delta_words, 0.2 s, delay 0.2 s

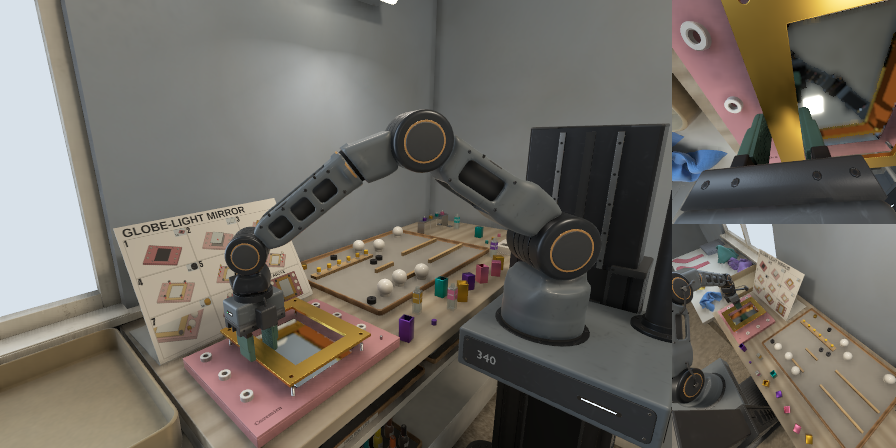R -156 383 582, 1 100 0, 72 0 70, 36. Base. Camera 450, -1 25 97, 100 3 0

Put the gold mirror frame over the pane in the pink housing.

R down 7 near 1 ccw 1 tipright 1 close 36 B500500500
